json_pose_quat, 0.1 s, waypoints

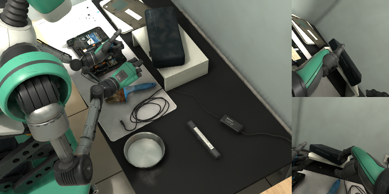R 533 52 146, 57 48 -67, 79 -7 61, 32, tips 15 23 125, 24 70 125, 6 70 125, -10 40 66, -21 39 59. L 567 169 129, 75 -66 2, -66 -75 -2, 0, tips 67 -95 80, 23 -42 60, 6 -41 60, -12 -35 47, -29 -43 56. Camera 126 -988 1412, 24 56 -79, 88 -47 -6
{"right": {"position": [0.533, 0.052, 0.146], "rotation": [0.054, 0.610, 0.680, 0.404], "gripper": 0.032, "thumb": [0.015, 0.023, 0.125], "index": [0.024, 0.070, 0.125], "middle": [0.006, 0.070, 0.125], "ring": [-0.010, 0.040, 0.066], "little": [-0.021, 0.039, 0.059]}, "left": {"position": [0.567, 0.169, 0.129], "rotation": [0.245, 0.652, -0.253, 0.672], "gripper": 0.000, "thumb": [0.067, -0.095, 0.080], "index": [0.023, -0.042, 0.060], "middle": [0.006, -0.041, 0.060], "ring": [-0.012, -0.035, 0.047], "little": [-0.029, -0.043, 0.056]}}

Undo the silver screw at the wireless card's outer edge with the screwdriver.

{"right": {"position": [0.534, 0.052, 0.145], "rotation": [0.051, 0.610, 0.680, 0.405], "thumb": [0.015, 0.023, 0.124], "index": [0.024, 0.069, 0.125]}, "left": {"position": [0.572, 0.179, 0.120], "rotation": [0.187, 0.667, -0.180, 0.699], "thumb": [0.065, -0.096, 0.079], "index": [0.023, -0.045, 0.056], "middle": [0.005, -0.044, 0.056], "ring": [-0.012, -0.037, 0.046], "little": [-0.029, -0.044, 0.055]}}
